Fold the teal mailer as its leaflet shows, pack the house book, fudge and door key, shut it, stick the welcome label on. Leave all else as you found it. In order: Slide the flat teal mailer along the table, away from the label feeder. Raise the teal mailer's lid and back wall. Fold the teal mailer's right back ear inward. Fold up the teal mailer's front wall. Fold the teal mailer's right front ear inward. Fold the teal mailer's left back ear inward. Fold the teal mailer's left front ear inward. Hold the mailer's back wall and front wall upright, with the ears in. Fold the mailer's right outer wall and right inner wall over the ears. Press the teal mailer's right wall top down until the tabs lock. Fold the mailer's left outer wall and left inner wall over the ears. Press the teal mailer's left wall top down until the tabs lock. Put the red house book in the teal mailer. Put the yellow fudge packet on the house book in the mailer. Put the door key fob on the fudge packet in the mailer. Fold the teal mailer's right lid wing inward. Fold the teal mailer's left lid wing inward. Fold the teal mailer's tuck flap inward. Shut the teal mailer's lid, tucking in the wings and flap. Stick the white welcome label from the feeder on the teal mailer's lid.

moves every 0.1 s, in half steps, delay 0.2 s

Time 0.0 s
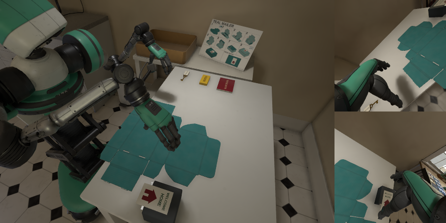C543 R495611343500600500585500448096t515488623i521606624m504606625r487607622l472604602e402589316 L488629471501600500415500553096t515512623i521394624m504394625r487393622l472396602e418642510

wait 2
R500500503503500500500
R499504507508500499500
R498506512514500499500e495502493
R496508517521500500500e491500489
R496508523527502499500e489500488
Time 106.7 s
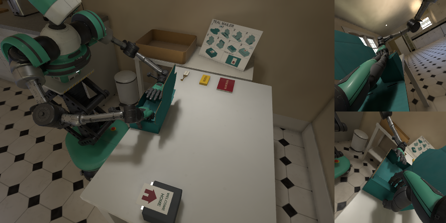C543 R468671410503600509528490596049t515518624i521582626m504583626r487578622l472578609e381629381 L476681461470573439508566575028t548394574i527356597m504347601r482355598l460377585e436640560

R503522497489500504500
R501516498493500502500t500505500i500496500m500497500l500499500 Lt502502503l500500501
R502512501t500504500i500497500m500497500l500498500
Ri500497500m500497500l500497500
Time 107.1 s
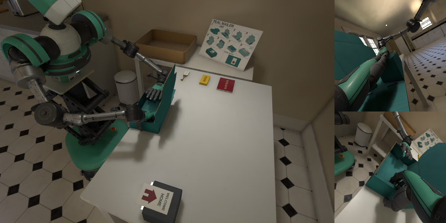C543 R468675409500600501528499596043t515522623i521579625m504581625r487578622l473579609e382629381 L476681461470573439508566575028t548394574i527356597m504347601r482355598l460377585e436640560

Rt500503500i500496500m500497500r500499500l500497500 Ll500502502
Rt500503500i500496500m500497500r500499500 Ll500503503
Rt500503500i500496500m500497500r500499500l500498500 Lt502502502l500502502
Rt500505499i500495500m500497500r500498500l500498500 Ll499499499
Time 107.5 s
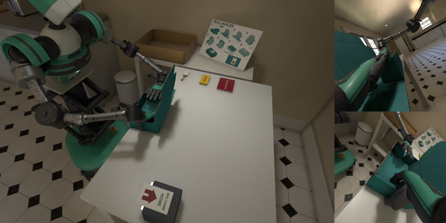C543 R468676409500600500528500596036t515526624i521577625m504578625r487577622l473576609e382629382 L476681461471573439509566575028t549394575i527356597m504347601r482355598l461378586e436640560

R501500498t500507499i500495500m500496500l500498500 Ll499498498
R499500492t500508498i500494499r500498500l500498500
R497500487t501510498i500494499m500496499r500498499l500498500 Lt503502501l499500499
R497500487t501510498i500493499m500496499r500498499l500497500
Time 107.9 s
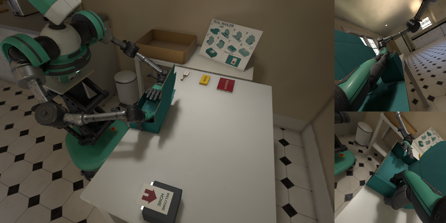C543 R468676409500600500528500596031t515528624i521574625m504575625r487575622l473573609e382629382 L476681461471573439509566575028t549394575i527356597m504347601r482355598l460376584e436640560

R498500490i500492499m500495499r500498500 Lt502501501
R499500489506500500500t500508498i500490498m500493499l500498500 Ll498500500
R497498487511502496500t500509497i499488497m500492498l500498500 Ll498499498
R497498487517502496500t500511497i499488498r500498500 Lt501501501
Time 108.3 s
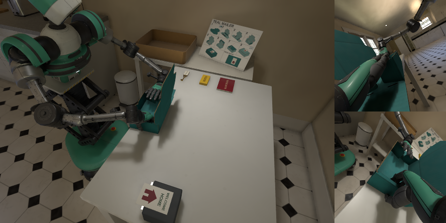C543 R468676407500600501528499596025t516533623i521573625m504574625r487573621l473570609e382629381 L476680461471573438509566575028t549394574i527356597m504347601r482355598l461377586e436640560

R497498487518500494500t501512496m500493498r500497499
R501498490517500496500t501513496i500488498m500493498
R501498493514500496500t501514495i500487497m500492498l500498500
Rt501515495i500487497 Ll498499498
